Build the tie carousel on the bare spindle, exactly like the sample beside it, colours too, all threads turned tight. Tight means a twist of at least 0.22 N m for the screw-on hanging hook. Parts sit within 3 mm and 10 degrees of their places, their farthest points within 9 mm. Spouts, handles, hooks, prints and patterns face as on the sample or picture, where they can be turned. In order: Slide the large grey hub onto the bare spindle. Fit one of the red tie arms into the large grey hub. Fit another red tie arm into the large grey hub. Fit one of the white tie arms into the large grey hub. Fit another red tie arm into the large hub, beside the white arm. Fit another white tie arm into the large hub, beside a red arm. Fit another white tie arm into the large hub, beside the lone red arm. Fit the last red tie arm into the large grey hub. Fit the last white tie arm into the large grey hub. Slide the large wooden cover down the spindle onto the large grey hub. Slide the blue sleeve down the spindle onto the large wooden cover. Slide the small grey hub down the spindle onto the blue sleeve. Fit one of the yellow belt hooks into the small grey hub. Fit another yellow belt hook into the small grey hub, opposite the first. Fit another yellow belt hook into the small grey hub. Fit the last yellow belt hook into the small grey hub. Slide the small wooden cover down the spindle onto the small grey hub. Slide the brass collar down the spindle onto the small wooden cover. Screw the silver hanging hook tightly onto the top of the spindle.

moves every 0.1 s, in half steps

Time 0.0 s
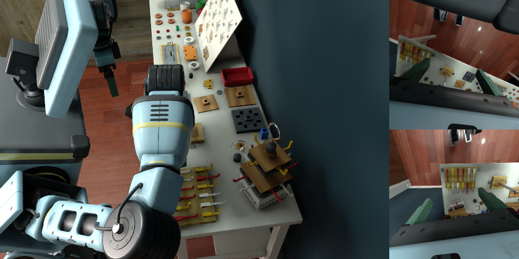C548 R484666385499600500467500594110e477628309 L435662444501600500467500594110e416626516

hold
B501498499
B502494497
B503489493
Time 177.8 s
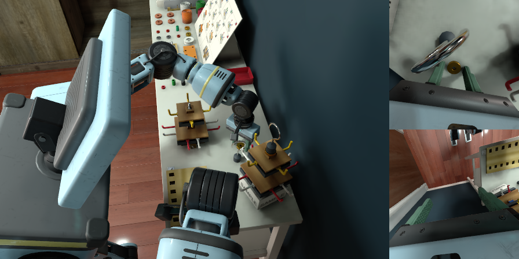C548 R506666319499600500487500599110e483627246 L537745446500600501424500565044e470666475

L500500500500502500460
L502500499500500500460
hold
L500500500
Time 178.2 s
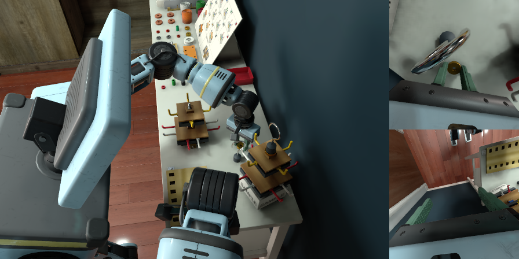C548 R506666319499600500487500599110e483627246 L538746446500600501425500566030e470666475

hold
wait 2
L500480500
L498458501
L485434500500502500500e481462515
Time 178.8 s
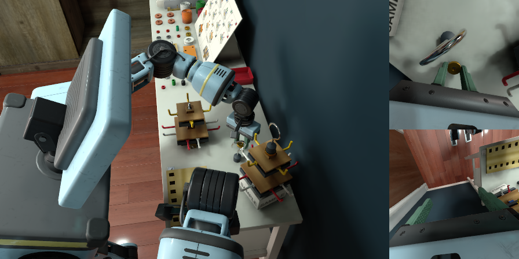C548 R506666319499600500487500599110e483627246 L538743446500600501425500566030e469664476

L466420502500504500500e468454526
L447414504500506500500
L433418507500508500500
L428420506498510501500
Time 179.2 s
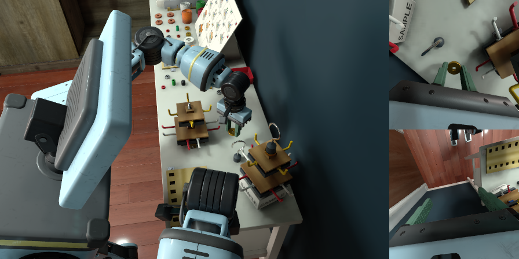C548 R506666319499600500487500599110e483627247 L527724447501600501428500569030e459655484

L428422506499510503500
L426424507501510502500e437474531
L425424510501510502500e437474526
L424426517499510503500
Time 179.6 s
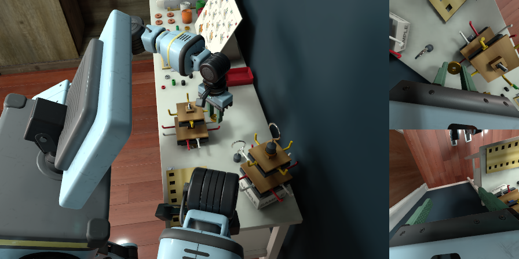C548 R506666319499600500487500599110e483627247 L511707449501600501433500574030e445650491

L425432528499510503500
L433448546500510500500
L442472560500510500500
L459492554
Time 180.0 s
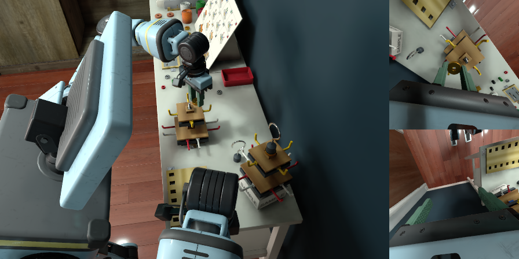C548 R506666319499600500487500599110e483628247 L498696457501600501438500578030e430653497

L475504538501504502500
L490506518
L498502505
hold
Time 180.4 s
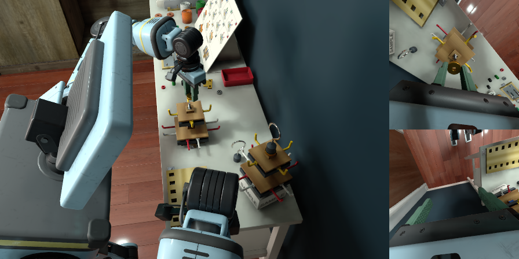C548 R506666319499600500487500599110e483628247 L494696464501600501440500580030e425655498

hold
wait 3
L499502498
L497506499
L497508497
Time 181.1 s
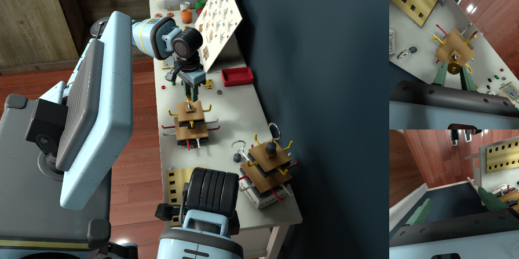C548 R506666319499600500487500599110e483628247 L493697463501600501440500580030e425655498

L497510497
L497510497
L494508496
L494508496
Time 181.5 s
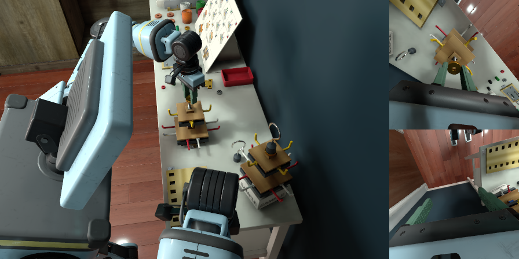C548 R506666319499600500487500599110e483628247 L492699463501600501440500580030e425656499

L497508497
L497510497
L497510497
L499510498
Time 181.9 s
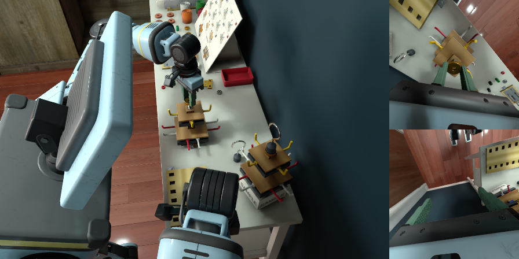C548 R506666319499600500487500599110e483628247 L492701462501600501440500580030e424657499

L500510500
L500510500
L500510500
L500510500
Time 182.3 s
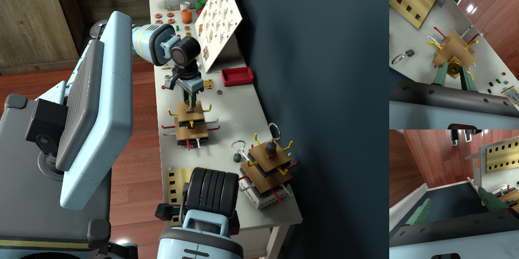C548 R506666319499600500487500599110e483628247 L492703462501600501440500580030e424658499

L500510500
L500510500
L500510500
L500510500
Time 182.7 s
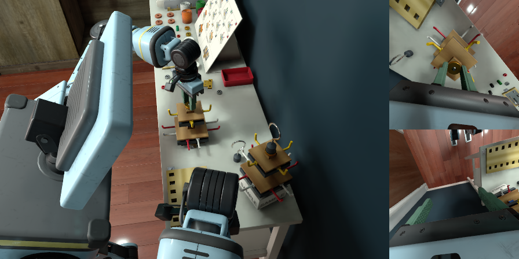C548 R506666319499600500487500599110e483628247 L492705462501600501440500580030e424658499

L500510500
L500510500e500498500
L500510500e497492499
L500508500e500498500
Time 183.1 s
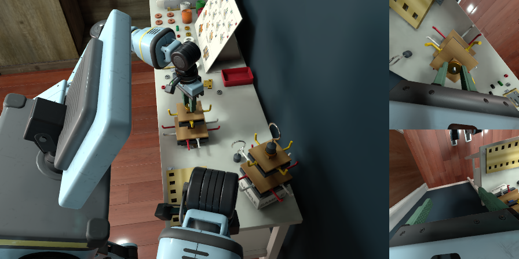C548 R506666319499600500487500599110e483627247 L492707462501600501440500580030e423658499

Le498504501
L500500500
hold
hold
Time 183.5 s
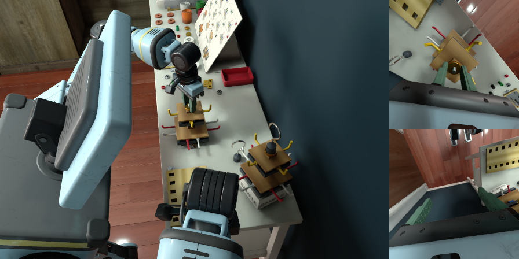C548 R506666319499600500487500599110e483627247 L492708462501600501440500580030e423658499

hold
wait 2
L500500500500500500514
hold
hold
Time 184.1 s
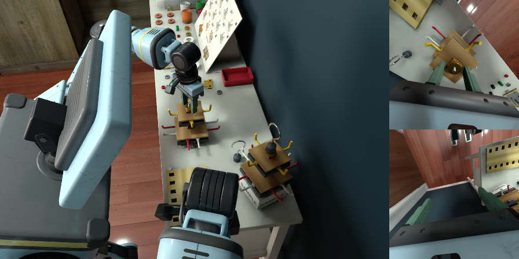C548 R506666319499600500487500599110e483627247 L492708462501600501440500580044e423658499

hold
L500492500
L500474500
L508458494500502500500
L527448481500510500500
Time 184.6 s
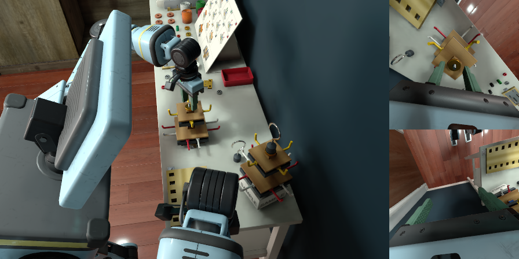C548 R506666319499600500487500599110e483627247 L492703462501600501440500580044e424657499

L550456464500518500484e557458481
L570484451500526500500e575458472
L581510441500530500500e589470464
L584524439500530500500e591482458
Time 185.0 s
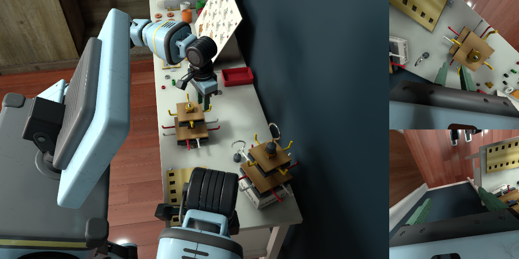C548 R506666319499600500487500599110e483627246 L506698452501600501456500590028e440649493

L584528439500530500500e592488451
L584528439500532500500e588492447
L581530441499532498500e583500445
L575534444499528498500e574510446
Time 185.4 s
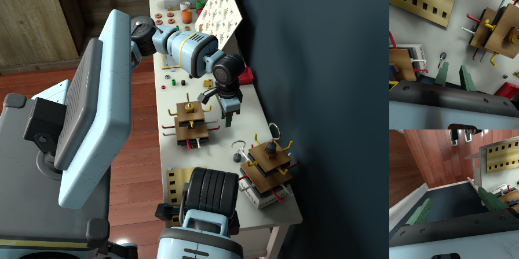C548 R506666319499600500487500599110e483627247 L524705438500600501478499598028e459647481

L562536454500524500500e560514453
L539540474500514500500e537514470
L516534491499506498500
L504516498
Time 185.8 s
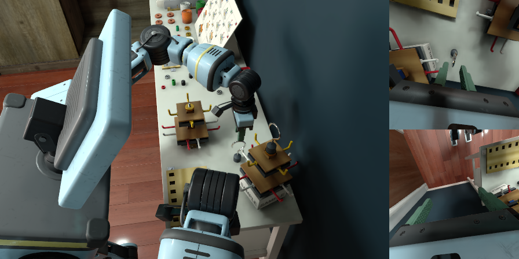C548 R506667319499600500487500599110e483627246 L533712431500600500490500599028e469650474

hold
hold
hold
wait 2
L500500500
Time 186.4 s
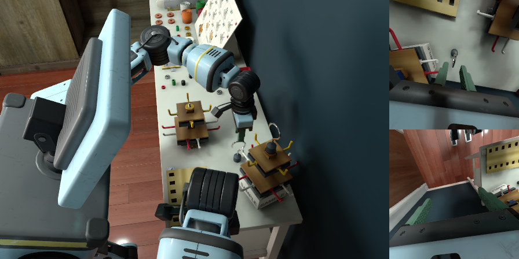C548 R506666319499600500487500599110e483627246 L533713431500600500490500599028e468650474

hold
hold
L500518500500498500500
L501536502500496500500
L501550502
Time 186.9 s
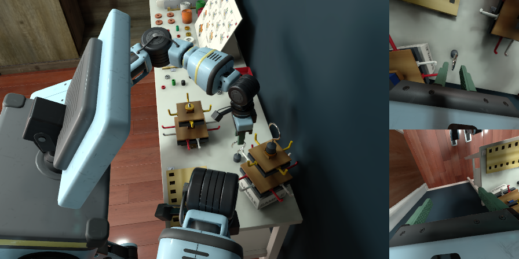C548 R506666319499600500487500599110e483627246 L533718432500600500488500599028e469652475

L500554500
L500558500
L500556500e507518497
L500548500
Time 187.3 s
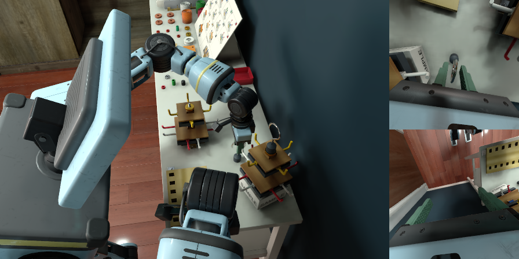C548 R506666319499600500487500599110e483627246 L533729432500600500488500599028e470657474

L502536499
L500522500
L500510500
hold
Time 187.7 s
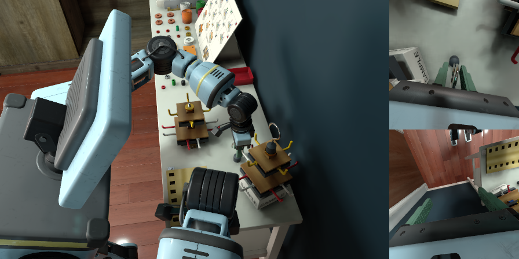C548 R506666319499600500487500599110e483627247 L533734431500600500488500599028e471660474

R500500500
L500500500501500502472
hold
hold
hold
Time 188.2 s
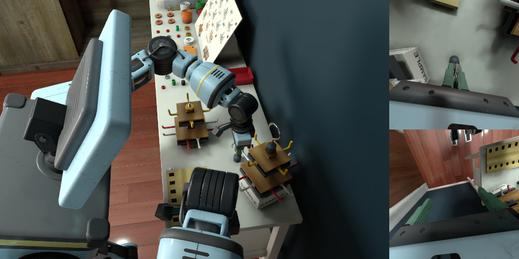C548 R506666319499600500487500599110e483627247 L533734431500600500488500599005e471660474

hold
hold
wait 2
L498482505
L495462513
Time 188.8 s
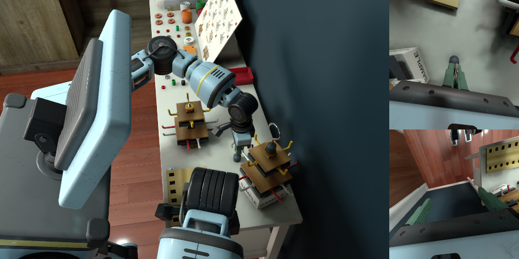C548 R506666319499600500487500599110e483627247 L533733432499600500488500599004e471659474

L488440527
L482428537500504500500
L473426537500514500500e460466529
L464436532500526500500
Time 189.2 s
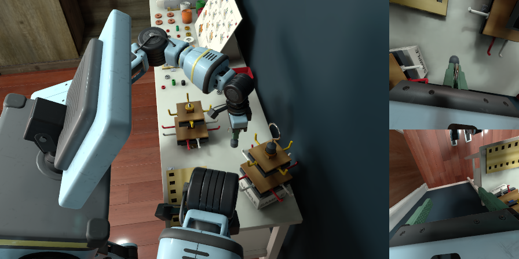C548 R506666319499600500487500599110e483627247 L529719439500600500493500600004e464653479

L461444525500534500500
L460448523501536502500
L462450522501536502500
L462452522500536500500
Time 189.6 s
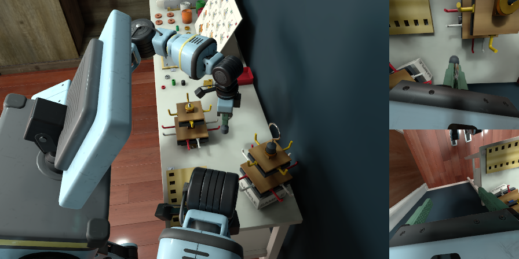C548 R506666319499600500487500599110e483627247 L521707444500600501519499598004e455650485

L461452520500534500500
L461450520501534502500e464484517
L463452519501536502500
L463452521500536500500
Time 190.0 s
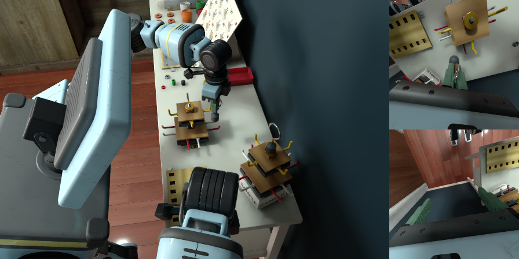C548 R506666319499600500487500599110e483627247 L512696449500600501544499590004e447648489

L462454522500536500500
L460456523500536500500
L457460522500534500500
L455466523501534502500
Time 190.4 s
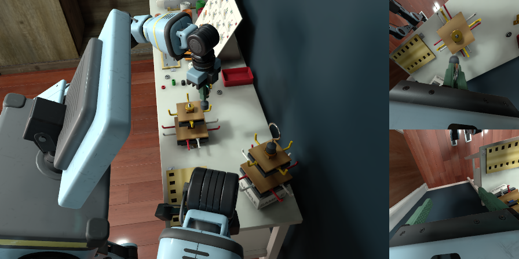C548 R506666319499600500487500599110e483627247 L503687454501600501566499575004e439648493

L454478525501534502500
L454490525500532500500
L465498520500522500500
L477504513500514500500
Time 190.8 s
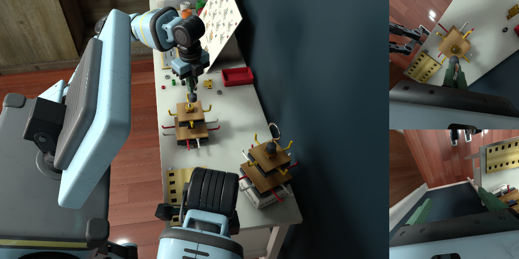C548 R506666319499600500487500599110e483627246 L494684459501600501581499558004e430651496

L489506505501508502500
hold
hold
hold
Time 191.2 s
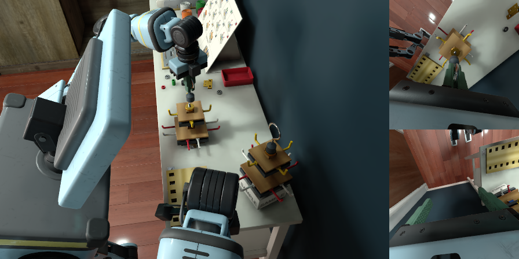C548 R506666319499600500487500599110e483627246 L493684459500600501583499555004e429652497

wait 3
L499502503
L497506503
L497510503
L497510503
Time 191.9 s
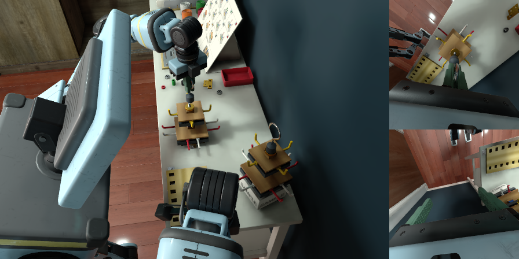C548 R506666319499600500487500599110e483627247 L493686460500600501583499556004e429652497

L497510503
L498510505
L498510505
L498510505
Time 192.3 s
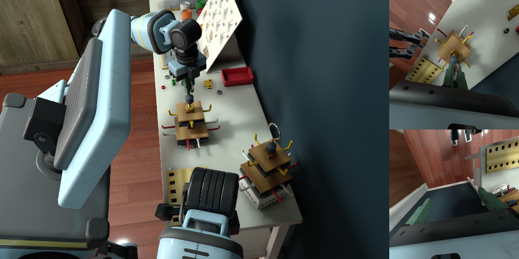C548 R506666319499600500487500599110e483627247 L492688461500600501583499556004e427653498

L497510503
L497510503
L499510503
L500510500
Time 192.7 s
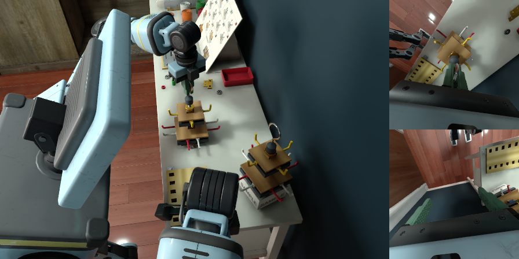C548 R506666319499600500487500599110e483627247 L492690462500600501583499556004e426655498

L500510500
L500510500
L500512500499500498500
L500512500
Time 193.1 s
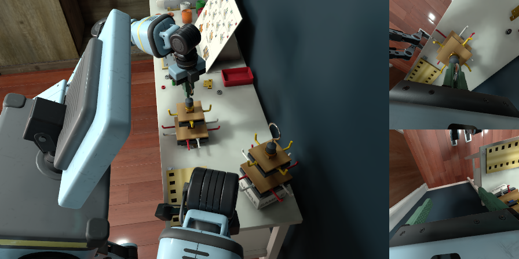C548 R506666319499600500487500599110e483627247 L492692462500600501583499556004e426656498

L500510500e494498501
L500510500
L500500500
hold
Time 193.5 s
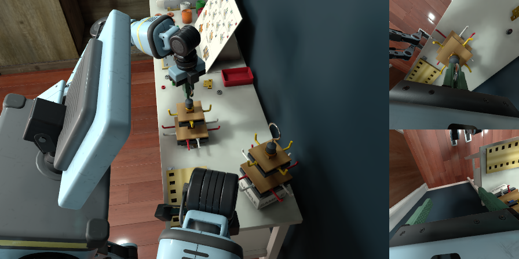C548 R506666319499600500487500599110e483627247 L492693462500600502583499556004e425655498

hold
hold
hold
hold
L500500500500540500500
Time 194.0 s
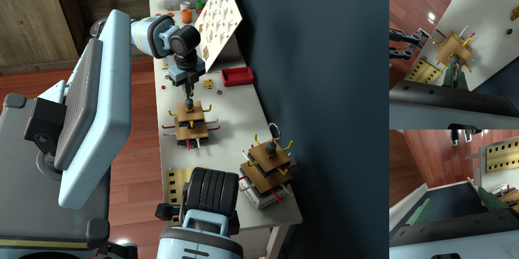C548 R506666319499600500487500599110e483627247 L492693462500600501585499553004e425655498

L500500500500580500500
L500500500500596500500
L500500500500596500500
L500500500500598500500
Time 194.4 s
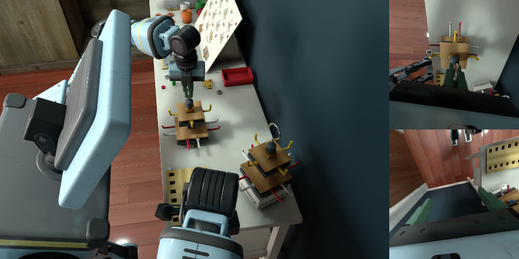C548 R506666319499600500487500599110e483627247 L492693462500600501600500494004e426656498

L500500500500598500500
L500500500500596500500
L500500500500596500500e502500499
L500500500500598500500
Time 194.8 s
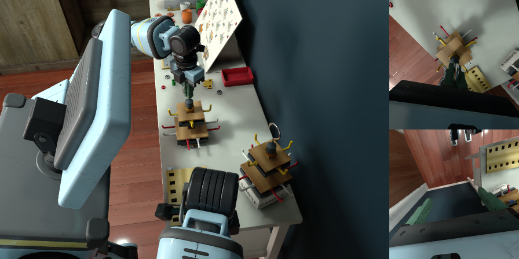C548 R506666319499600500487500599110e483627247 L491693462501600501564501423004e426657498

L500500500500598500500
L500500500500598500500e499496498
L500500500501596502500
L500500500501596502500
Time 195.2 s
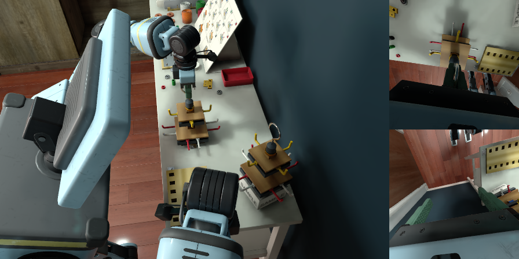C548 R506666319499600500487500599110e483627247 L491693462501600501496501400004e426657499

L500500500501590502516
L500500500500558500500
hold
hold
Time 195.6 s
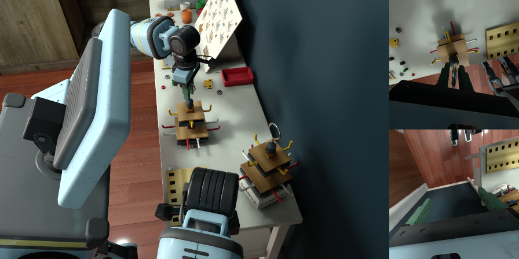C548 R506666319499600500487500599110e483627246 L492693462501600501462501407020e426658499

L500500500501492502540
L500500500500454500540
L500500500500412500528
L500500500500392500500e497494499
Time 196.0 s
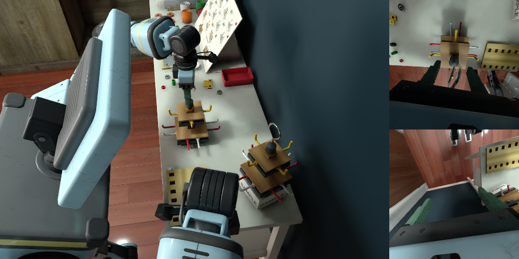C548 R506666319499600500487500599110e483627246 L492693462500600501506501400062e426658499

L500500500500388500500
L500500500500388500500
L500500500500388500500
L500500500500388500500e497494499
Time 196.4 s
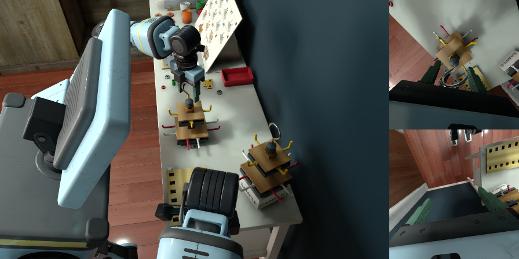C548 R506666319499600500487500599110e483627246 L492693462500600501578501438062e426657498

L500500500500388500500
L500500500502390499500
L500500500502388499500
L500500500499388498500
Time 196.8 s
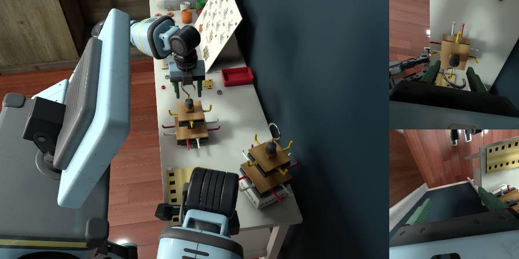C548 R506666319499600500487500599110e483627246 L492693462500600502599499516062e426657498

L500500500499388498460e499496498
L500500500500390500460
L502500499500396500460
L500500500500434500460
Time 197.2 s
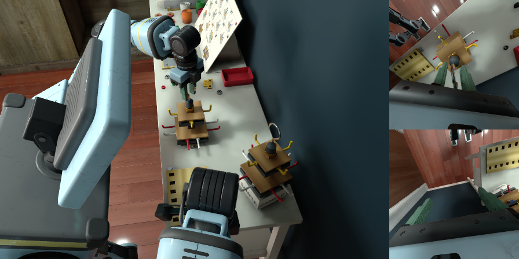C548 R506666319499600500487500599110e483627247 L492693462500600502565499576030e426656498

L500500500500476500470
hold
L500500500
hold
hold
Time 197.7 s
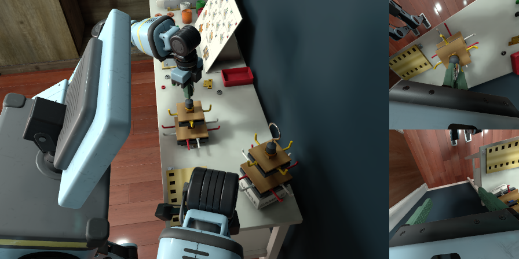C548 R506666319499600500487500599110e483627247 L492693462500600502556499583004e426656498

L500500500500546500500e496494500
L500500500500594500500
L500500500500612500500
L500500500500612500500
